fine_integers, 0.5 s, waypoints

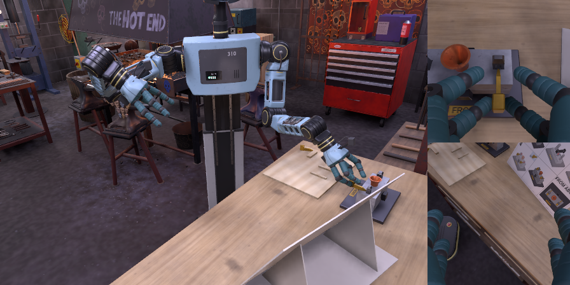R 550 -210 388, 8 73 -68, 100 -2 9, 112, tips 19 -66 131, 19 66 131, -19 66 131, -19 -66 131. L 557 395 103, 54 52 -66, 70 -72 0, 30, tips 19 23 131, 19 -23 131, -19 -13 129, -19 12 129. Base. Camera 1398 -96 705, -89 3 -45, 6 100 -5
54970,-21023,38791,-17498,-17756,-8516,11170,1858,-6584,13116,1857,6569,13122,-1857,6569,13122,-1857,-6568,13122,55733,39534,10260,-24221,-9873,-10887,2964,1888,2297,13098,1857,-2287,13095,-1857,-1288,12879,-1857,1248,12910,0,0,0

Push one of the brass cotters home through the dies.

54921,-21019,38814,-17499,-17768,-8523,11170,1858,-6583,13117,1857,6567,13123,-1857,6567,13123,-1857,-6567,13123,57928,41654,10049,-24221,-9861,-10906,2943,1889,2257,13108,1857,-2301,13162,-1857,-182,12408,-1857,132,12435,-5,-4,-2
